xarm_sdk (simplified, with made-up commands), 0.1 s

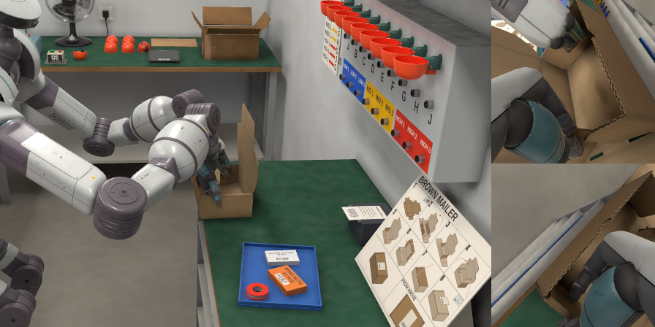R 726 -123 59, 30 -60 -74, -4 77 -64, 16, tips 23 29 153, 24 76 154, 9 55 84. L 775 81 54, 47 13 -87, -27 96 0, 0, tips 22 -51 153, 26 -68 155, 9 -55 79. Base. Camera 543 -1820 952, 14 90 -41, 99 -14 4
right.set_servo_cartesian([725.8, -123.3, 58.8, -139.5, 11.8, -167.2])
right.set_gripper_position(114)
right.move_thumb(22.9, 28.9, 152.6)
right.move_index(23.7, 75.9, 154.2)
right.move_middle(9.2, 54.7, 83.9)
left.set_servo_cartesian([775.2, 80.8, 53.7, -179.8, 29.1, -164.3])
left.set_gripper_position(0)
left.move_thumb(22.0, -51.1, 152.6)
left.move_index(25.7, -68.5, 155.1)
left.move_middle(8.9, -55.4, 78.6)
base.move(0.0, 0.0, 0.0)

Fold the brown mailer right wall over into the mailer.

right.set_servo_cartesian([726.3, -123.4, 58.4, -138.7, 11.5, -167.0])
right.set_gripper_position(0)
right.move_thumb(22.9, 47.9, 148.6)
right.move_index(26.7, 56.9, 148.2)
right.move_middle(9.2, 54.5, 82.7)
left.set_servo_cartesian([776.0, 80.5, 49.4, -180.1, 28.8, -164.6])
left.move_thumb(24.9, -78.5, 140.7)
left.move_index(29.7, -40.9, 142.1)
left.move_middle(8.9, -55.5, 78.5)
base.move(0.0, 0.1, 0.0)
